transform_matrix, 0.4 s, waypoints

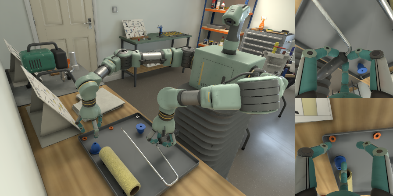R 624 -266 63, 0 0 -100, -81 58 0, 72, tips 0 -44 146, 38 22 147, -38 22 147. L 435 5 90, -1 -11 -99, 97 -24 2, 23, tips 0 17 128, 21 -9 132, -17 -5 130. Base. Camera 874 413 654, -57 -65 -50, -78 63 6
right matrix: -0.584 -0.812 -0.003 0.624 -0.812 0.584 -0.002 -0.266 0.003 0.001 -1.000 0.063; gripper: 0.072; thumb: 0.000 -0.044 0.146; index: 0.038 0.022 0.147; middle: -0.038 0.022 0.147
left matrix: 0.238 0.971 -0.005 0.435 0.965 -0.237 -0.109 0.005 -0.107 0.021 -0.994 0.090; gripper: 0.023; thumb: 0.000 0.017 0.128; index: 0.021 -0.009 0.132; middle: -0.017 -0.005 0.130
base: 0.000 0.000 0.000

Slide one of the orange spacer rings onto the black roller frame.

right matrix: -0.584 -0.812 -0.002 0.624 -0.812 0.584 -0.003 -0.266 0.004 0.000 -1.000 0.063; thumb: 0.000 -0.043 0.146
left matrix: 0.276 0.961 -0.027 0.405 0.918 -0.272 -0.290 0.077 -0.286 0.055 -0.957 0.161; gripper: 0.008; thumb: 0.000 0.011 0.125; index: 0.000 0.001 0.117; middle: 0.001 0.000 0.117
